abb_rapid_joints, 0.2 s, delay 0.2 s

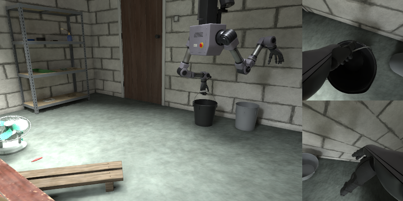R joints 35 -3 110 -3 -109 -1, 567 -256 745, 0 0 -100, 100 0 0, 96, tips 15 -12 123, 26 105 124, 5 106 125, -16 106 122, -40 102 103. L joints -20 11 106 14 -75 89, 308 294 369, 10 -65 -75, -15 -76 63, 0, tips 64 -97 79, 24 -83 107, 5 -90 113, -14 -85 109, -35 -77 96. Torso joints 223. Base. Camera -1227 -1537 916, 39 88 -26, 91 -41 -1
T_ROB_R: MoveAbsJ [35.5,-3.0,110.1,-3.2,-108.5,-1.1], vmax, fine, tool0;
T_ROB_R: g_MoveTo 96.0;
T_ROB_R: Set_thumb [15.0,-12.0,123.1];
T_ROB_R: Set_index [25.9,105.4,124.4];
T_ROB_R: Set_middle [5.0,106.3,125.3];
T_ROB_R: Set_ring [-16.1,106.2,121.7];
T_ROB_R: Set_little [-39.7,102.0,103.2];
T_ROB_L: MoveAbsJ [-20.5,11.3,105.9,13.7,-75.3,89.3], vmax, fine, tool0;
T_ROB_L: g_MoveTo 0.0;
T_ROB_L: Set_thumb [63.8,-96.6,78.7];
T_ROB_L: Set_index [24.3,-82.9,106.7];
T_ROB_L: Set_middle [5.0,-89.5,113.2];
T_ROB_L: Set_ring [-14.4,-84.9,109.2];
T_ROB_L: Set_little [-34.7,-77.3,96.2];
Set_torso [223.1];
Set_base [0.0,0.0,0.0];

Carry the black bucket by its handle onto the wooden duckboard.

T_ROB_L: MoveAbsJ [-20.4,10.5,105.9,13.0,-75.3,89.1], vmax, fine, tool0;
T_ROB_L: Set_thumb [64.5,-96.1,78.8];
T_ROB_L: Set_index [23.6,-71.4,100.7];
T_ROB_L: Set_middle [5.0,-73.7,106.0];
T_ROB_L: Set_ring [-13.0,-69.0,100.9];
T_ROB_L: Set_little [-31.8,-61.2,86.5];
